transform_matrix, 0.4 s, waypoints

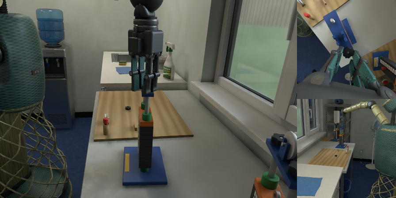R 907 -395 313, 1 0 -100, 92 -40 1, 29. Base. Camera 1065 -972 494, -23 91 -35, 97 26 4
matrix: 0.400 0.916 0.012 0.907 0.917 -0.400 0.000 -0.395 0.005 0.011 -1.000 0.313; gripper: 0.029
base: 0.000 0.000 0.000

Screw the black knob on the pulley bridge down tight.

matrix: -0.256 0.967 0.008 0.918 0.967 0.256 0.002 -0.396 0.000 0.008 -1.000 0.314; gripper: 0.043
base: 0.000 0.000 -0.001
